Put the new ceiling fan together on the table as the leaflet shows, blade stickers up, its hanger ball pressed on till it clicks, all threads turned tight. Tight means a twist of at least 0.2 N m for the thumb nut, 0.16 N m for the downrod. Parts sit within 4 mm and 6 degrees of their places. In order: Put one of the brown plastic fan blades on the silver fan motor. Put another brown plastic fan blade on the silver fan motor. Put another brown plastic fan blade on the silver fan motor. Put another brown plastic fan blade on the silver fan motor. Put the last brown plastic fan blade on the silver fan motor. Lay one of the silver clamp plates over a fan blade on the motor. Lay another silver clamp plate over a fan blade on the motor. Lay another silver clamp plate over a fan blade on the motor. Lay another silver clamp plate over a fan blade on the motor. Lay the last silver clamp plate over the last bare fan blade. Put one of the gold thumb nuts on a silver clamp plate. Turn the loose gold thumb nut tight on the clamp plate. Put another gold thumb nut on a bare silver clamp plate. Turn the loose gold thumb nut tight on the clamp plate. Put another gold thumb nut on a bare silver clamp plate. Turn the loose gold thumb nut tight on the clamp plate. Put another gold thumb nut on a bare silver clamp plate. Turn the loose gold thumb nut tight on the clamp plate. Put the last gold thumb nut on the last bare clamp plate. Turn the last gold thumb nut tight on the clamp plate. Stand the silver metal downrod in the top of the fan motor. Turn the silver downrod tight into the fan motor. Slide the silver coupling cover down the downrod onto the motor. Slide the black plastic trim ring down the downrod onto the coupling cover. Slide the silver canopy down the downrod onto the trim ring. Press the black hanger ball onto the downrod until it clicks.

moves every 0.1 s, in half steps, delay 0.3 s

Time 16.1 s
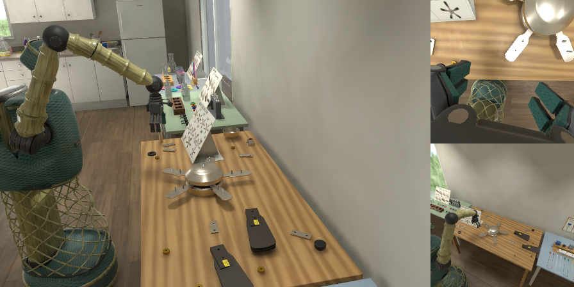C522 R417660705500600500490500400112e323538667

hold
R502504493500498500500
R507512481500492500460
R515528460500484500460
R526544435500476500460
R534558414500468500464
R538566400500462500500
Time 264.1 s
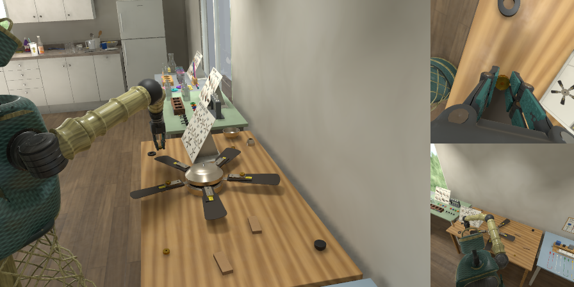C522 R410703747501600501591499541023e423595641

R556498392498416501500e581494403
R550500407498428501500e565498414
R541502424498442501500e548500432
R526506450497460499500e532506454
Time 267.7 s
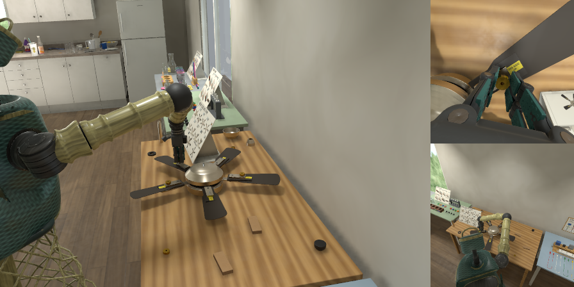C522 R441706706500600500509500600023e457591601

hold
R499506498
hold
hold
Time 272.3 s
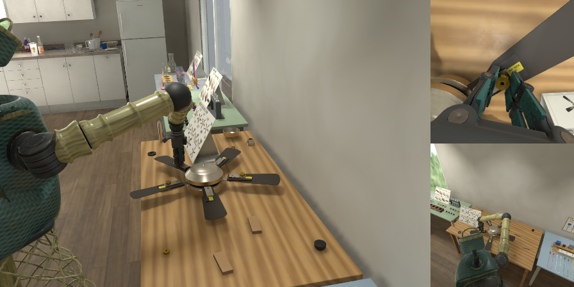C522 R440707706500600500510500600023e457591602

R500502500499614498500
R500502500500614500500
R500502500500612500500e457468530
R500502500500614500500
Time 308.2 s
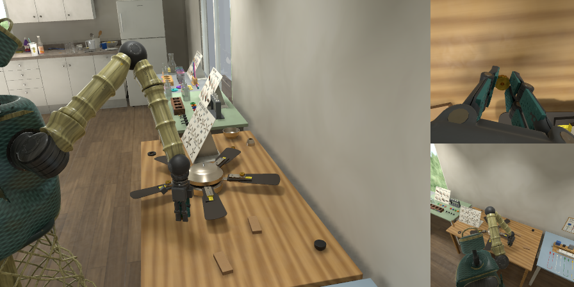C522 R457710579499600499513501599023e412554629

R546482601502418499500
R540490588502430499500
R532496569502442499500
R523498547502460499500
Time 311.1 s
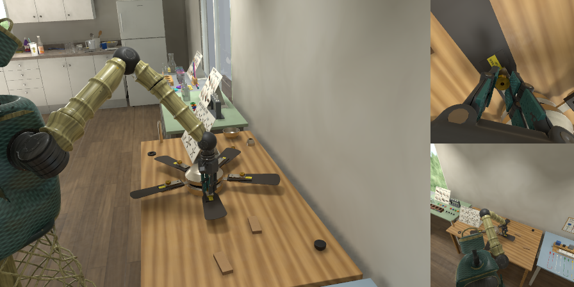C522 R483706623500600500419500558023e402560640

R500498500
hold
hold
R500502500501500502500
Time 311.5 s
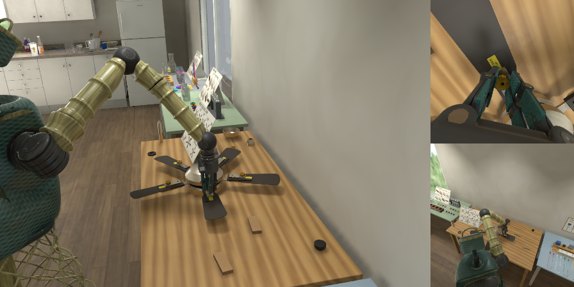C522 R483706623500600500419500558023e402560640

R500504500
R500504500
hold
hold
R500488500500498500500
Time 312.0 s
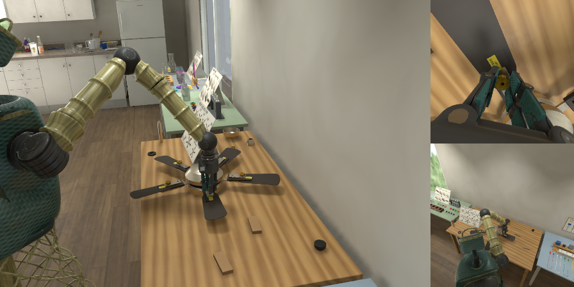C522 R483706623499600500419499558023e403561640

R497474497
R478478484
R461488470
R461496470
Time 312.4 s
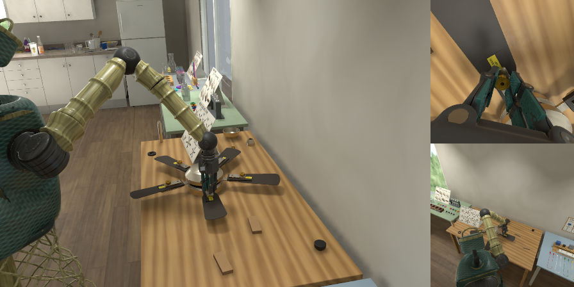C522 R483705623499600500418499558023e402560640

R470500478
R484502488
hold
hold
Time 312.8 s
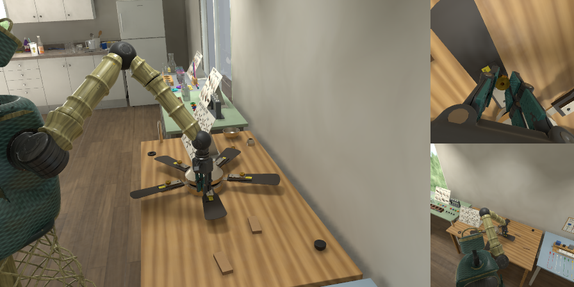C522 R476703618500600500418500558023e400555638

hold
R507498508
R517498515
R531500526
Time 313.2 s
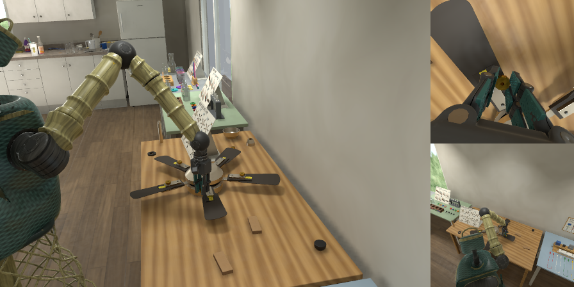C522 R475703617499600500418499558023e399554637

R537502530
R529506525
R514508512
R505506503
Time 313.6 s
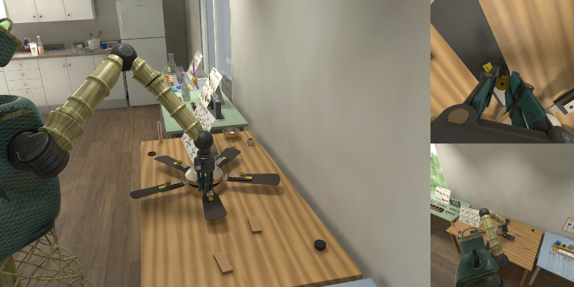C522 R480703621499600500418499558023e400557639

hold
hold
hold
R498500501
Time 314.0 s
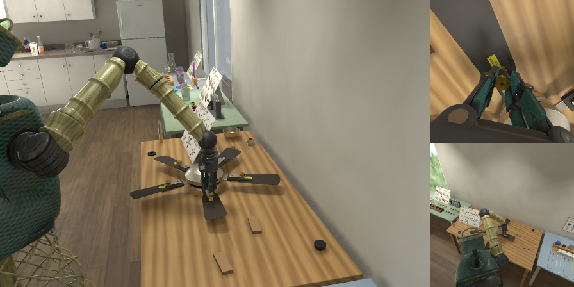C522 R483705624499600500418499558023e402560640

R498504501499500498500
R500508500
R501508502
R501508502
R500500500
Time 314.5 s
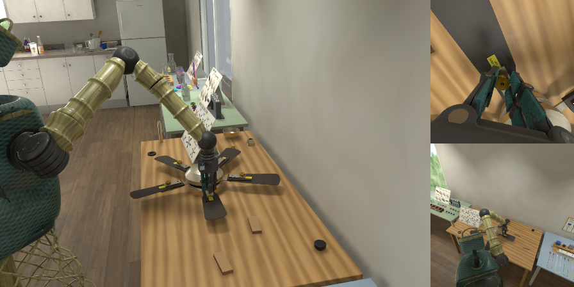C522 R483705624500600500418500558023e402560640

hold
hold
hold
hold
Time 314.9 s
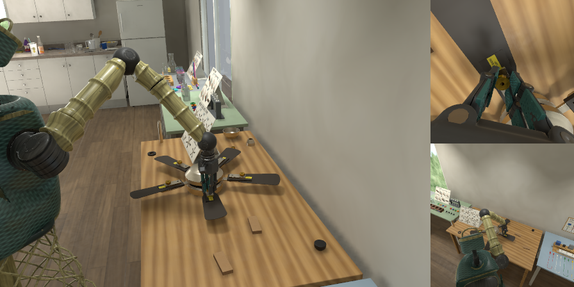C522 R483706624500600500418500558023e402561640

hold
R498500501
R498504501
hold
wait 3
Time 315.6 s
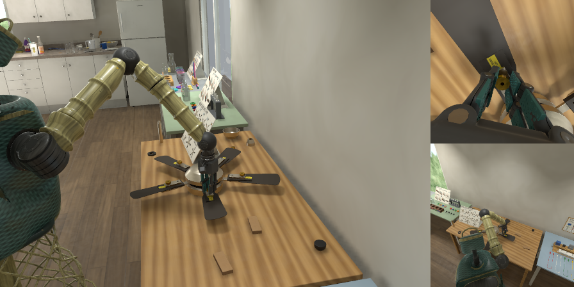C522 R483706624500600500418500558023e402561640

R500502500
R500506500
R500508500
R501506502
R500500500
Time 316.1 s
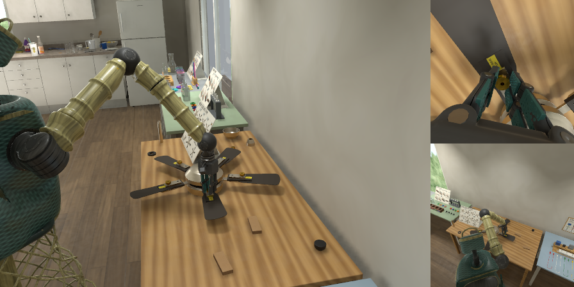C522 R483707623500600500418500558023e402561640

hold
hold
hold
hold
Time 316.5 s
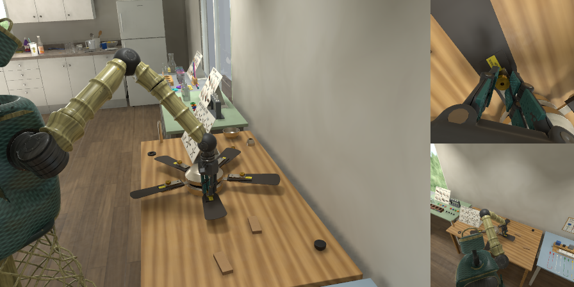C522 R483708623500600500418500558023e403562640

hold
R499500503502548499500
R499500503502594499500
R499500503500610500500
R499502503500610500500
R499502503500608500500e477534526
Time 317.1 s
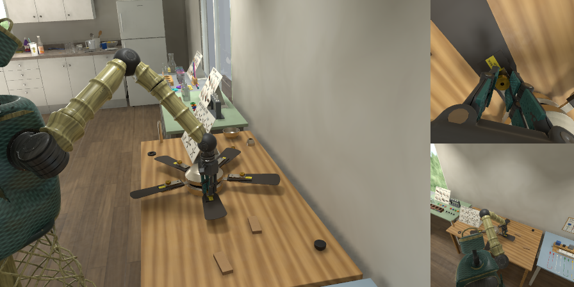C522 R483708623500600500427500568023e401563642

R499502503500606500500
R499502503500606500500
R499502503500604500500
R499502503500604500500
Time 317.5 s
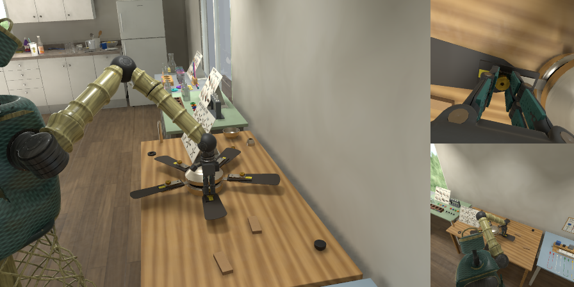C522 R483708623500600500500500600023e395571649

R499502503501606502500
R499502503501604502500
R499502503500604500500
R499502503500606500500
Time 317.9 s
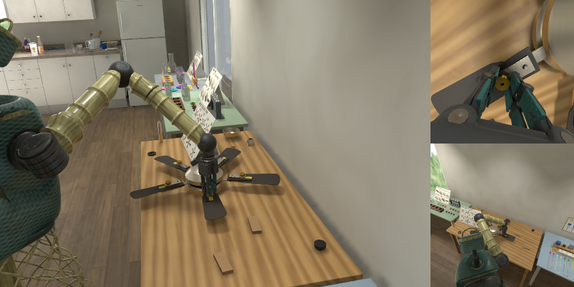C522 R483708623500600500571500571023e391578653

R499502503501606502500
R499502503501606502500
R499502503500604500500
R499502503500604500500
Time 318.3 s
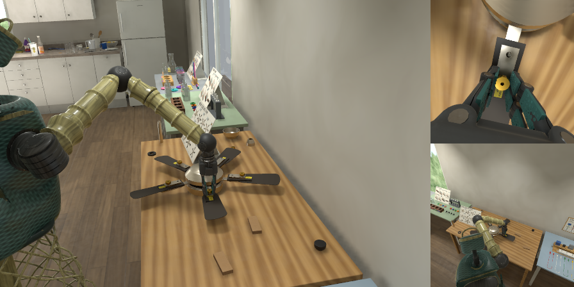C522 R483708623500600500600500501023e388584656

R499502503501604502500
R499502503501606502500
R499502503500606500500
R499502503500600500500
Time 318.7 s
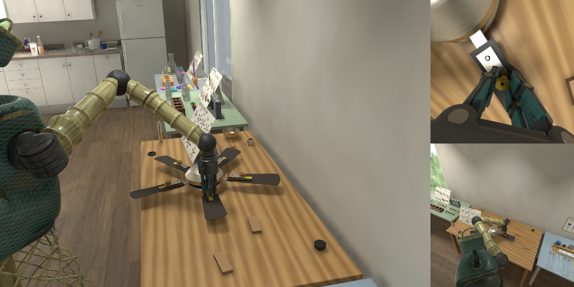C522 R483708623500600500571500430023e386588659

R499502503501566502500
hold
hold
hold
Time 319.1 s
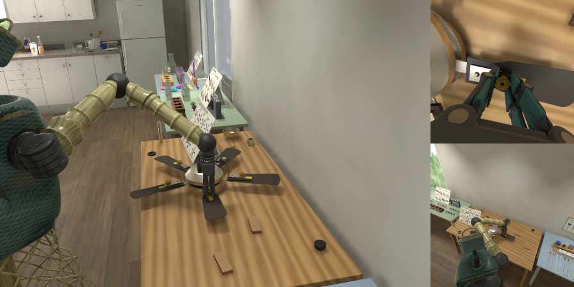C522 R483708623500600500501500400023e384592660

R500500500500500500500
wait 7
R500500500500500500512
Re505490496
R500502500e510482493
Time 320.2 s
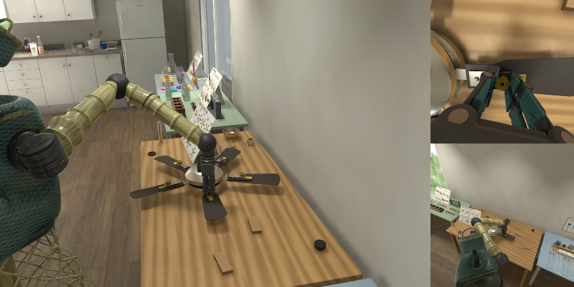C522 R483708623500600500491500400023e384592660

hold
R498500501500492500500
R498500501500458500500
R498500501500420500500
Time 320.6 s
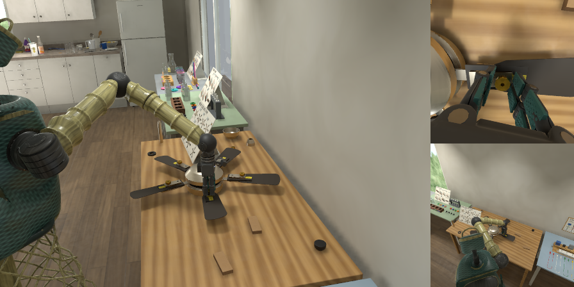C522 R483708624500600500490500400035e385590659

R500498500502400499500
R500498500502398499500
R500498500500398500500
R500500500500400500500
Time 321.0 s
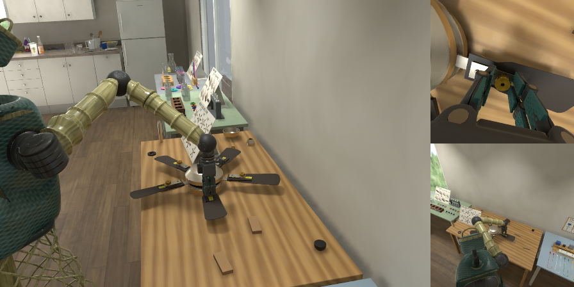C522 R483708624500600500531500405035e386588659

R500498500500398500500
R500498500499398498500
R498500501499398498500
R498500501500396500500
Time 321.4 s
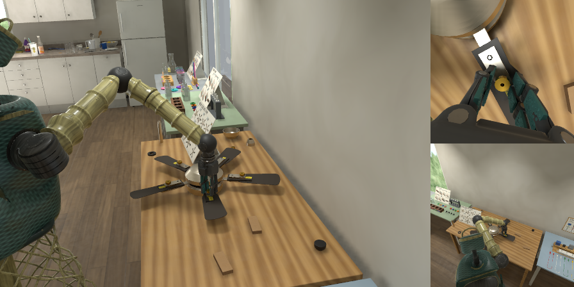C522 R483708624500600501588500452035e388584656

R500498500500396500500
R500498500500394500500e519468479
R500498500500394500500
R500498500500394500500
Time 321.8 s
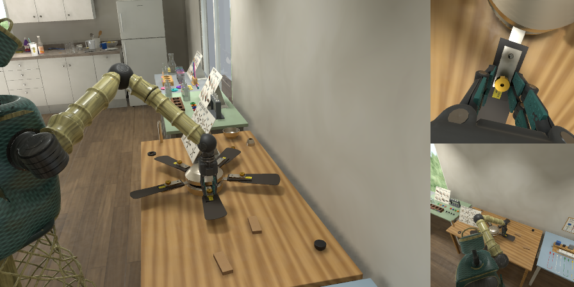C522 R483708624500600500596500527035e390579654

R498500501500392500500
R500498500502392499500
R499500498502394499500
R500498500500394500500e529458466
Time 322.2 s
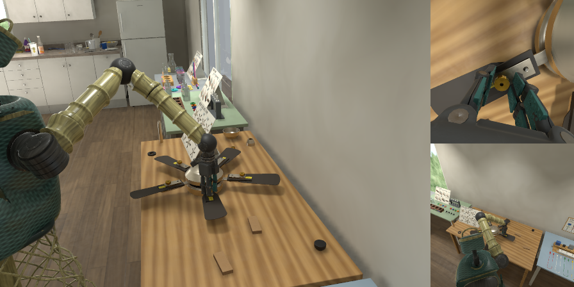C522 R483708624500600500547500588035e395573650

R500500500499392498500
R500498500501390497500
R497498499500386500500
R500498500500386500500
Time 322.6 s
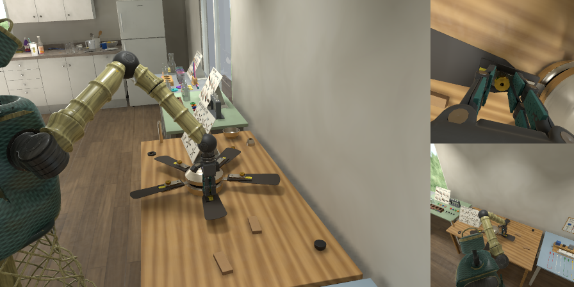C522 R483708624500600500470500595035e400565644

R501498502500384500500e545460442
R500498500500382500500
R500498500500384500500
R500500500500386500500
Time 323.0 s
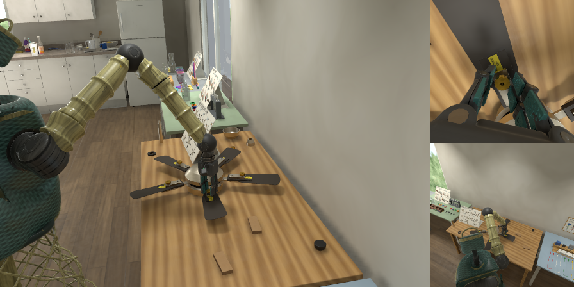C522 R483708624500600500408500540035e408557634

R500500500500382500500e552470431
R500498500500388500479
R500498500500428500500
hold
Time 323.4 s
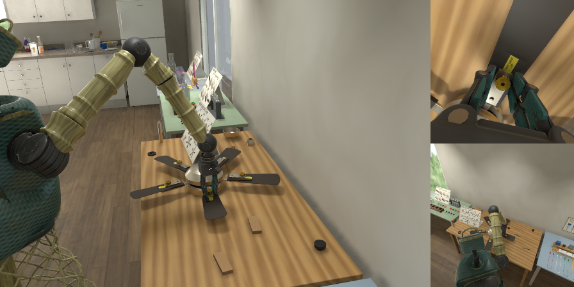C522 R483708624500600500411500454035e418549621

hold
R499498503502506499500
R499498503502546499500
R499498503500592500500
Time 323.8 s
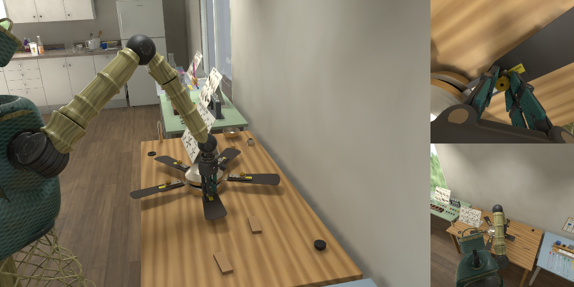C522 R483708623500600500439500421023e424546612

R499498503500614500500
R499500503500618500500e451530566
R499500503500618500500
R499500503500618500500e450538566
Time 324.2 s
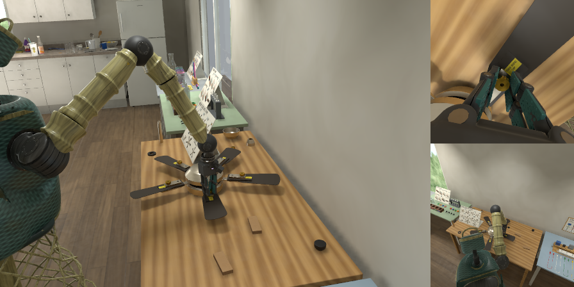C522 R483708623500600500411500454023e421547617

R501500502498620501500
R501500502498618501500e455544558
R501500502500616500500
R501500502500614500500
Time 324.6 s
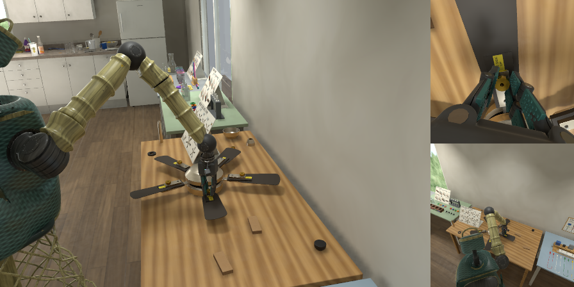C522 R483708623500600501408500540023e410554631

R501500502500610500500
R501500502500608500500
R501500502500608500500
R501500502500606500500e479534526
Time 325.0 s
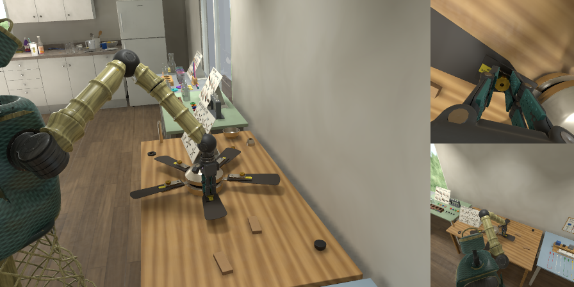C522 R483708623500600500470500595023e401564642

R501500502500608500500
R500500500500606500500
R500500500500606500500
R500500500501606502500
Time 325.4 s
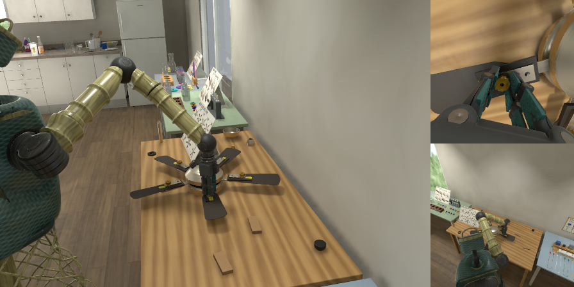C522 R483708624500600500548500588023e395572649

R500500500501608502500
R500500500500606500500
R500500500500604500500
R498500501501602502500
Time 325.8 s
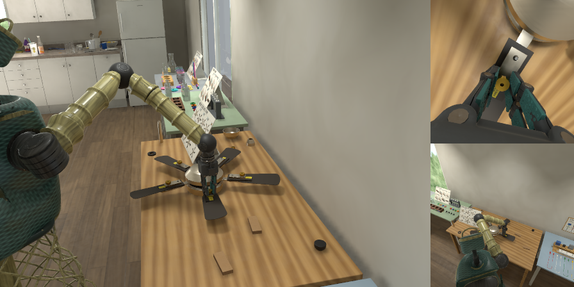C522 R483708624500600501596500527023e391579654

R498500501501600502500
R498500501501602502500
R498500501501602502500
R498500501501600502500
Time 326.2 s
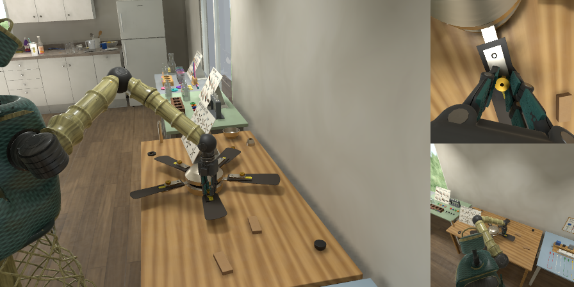C522 R483708624501600500588500452023e388584657

R498500501501602502500
R498502501501600502500
R498500501501568502500
hold
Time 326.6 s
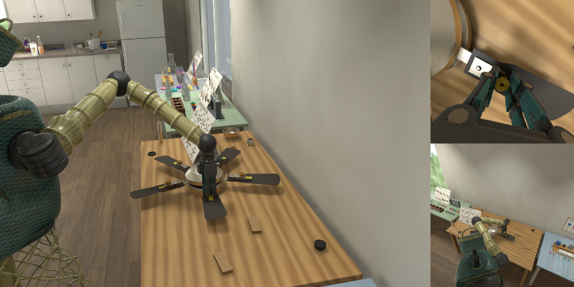C522 R483708624501600500530500405023e386588659

hold
R498500501503500501500
hold
R498500501501500502511
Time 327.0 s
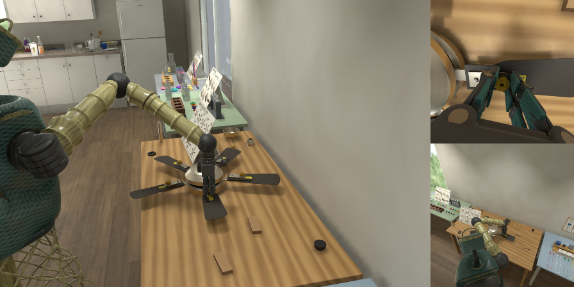C522 R483708623500600500491500400023e385591660

Re510484493
R498500501502496499500e513476489
R499500498502464499500e513476489
R500500500500422500500
R500498500500400500500
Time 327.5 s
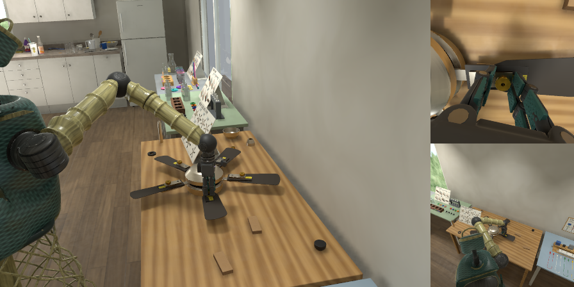C522 R483708624500600500490500400034e385590659

R498500501500394500500
R500498500500394500500
R500498500500394500500
R498500501500396500500
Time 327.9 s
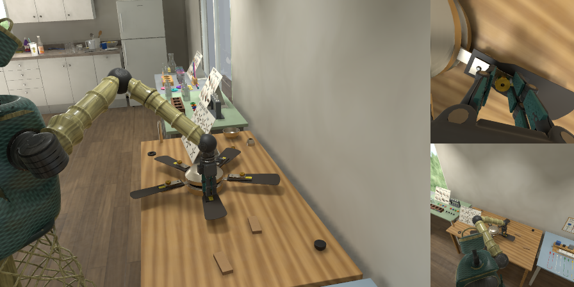C522 R483708624500600500546500411034e388585657

R500500500500396500500
R500498500502396499500e521466479
R499498498502394499500
R497498499500394500500
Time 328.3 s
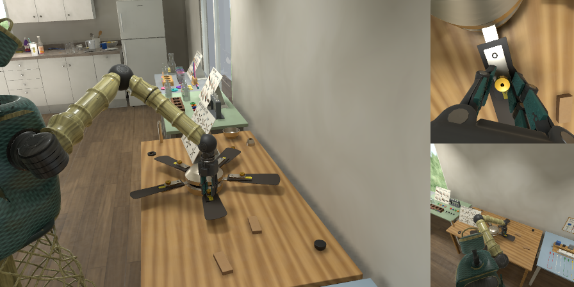C522 R483708624500600500596500471034e390581655

R500498500499394498500
R499500503500394500500
R500498500500394500500e526464471
R500498500502392499500
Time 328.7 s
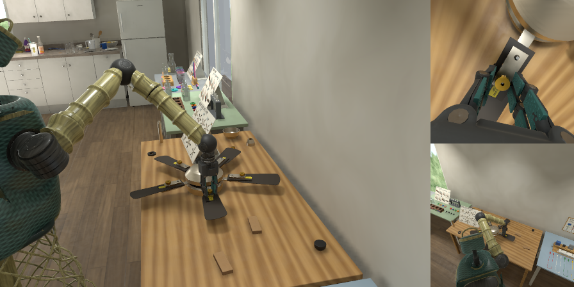C522 R483708623500600500588500548034e394574651

R500498500502392499500
R498500501500390500500e532462463
R500498500500388500500
R500498500500388500500
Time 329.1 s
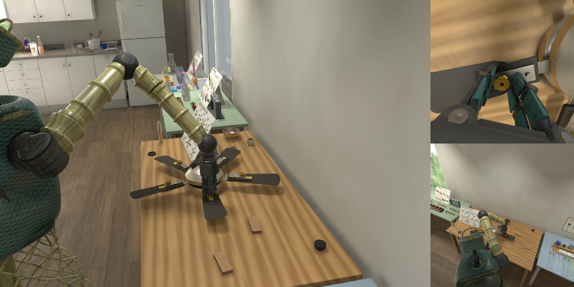C522 R483708623500600501527499596034e399567645

R500498500502384499500e542458447
R500498500502384499500e547454437
R499498498500384500500
R500500500500384500500e547464435
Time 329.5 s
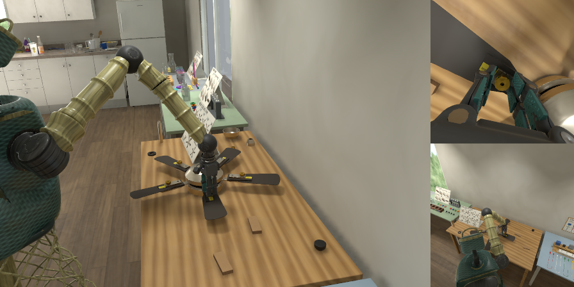C522 R483709624500600500446500584034e407559636

R499500503502386499500
R500498500502386499500
R499498498500386500500
R498498501499384498500
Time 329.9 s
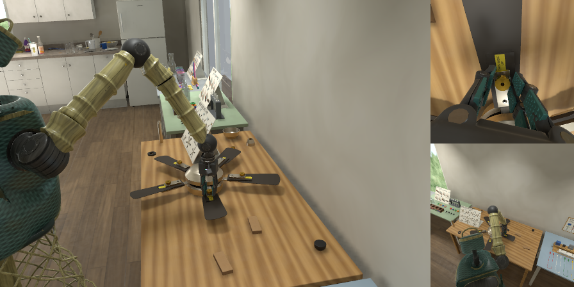C522 R483708624500600500401500512034e417550623

R499498503499406498479e535486445
R500498500500452500500
hold
hold
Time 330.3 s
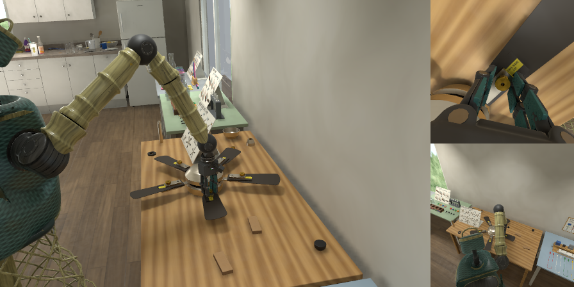C522 R483708624500600500426500433034e426546609

R501500502500524500500
R500500500500570500500
R500500500500604500500
R501500502500618500500
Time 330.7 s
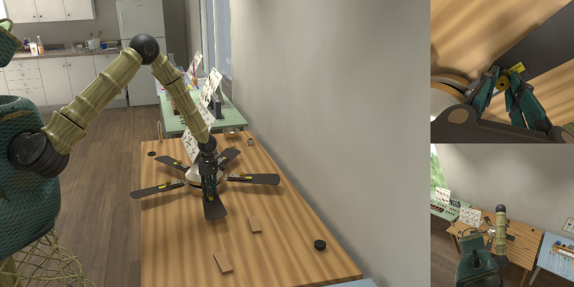C522 R483708623500600500433500425023e429545605

R500500500500620500500
R500500500500618500500e451530570
R500500500498618501500
R500500500499616503500e452538568
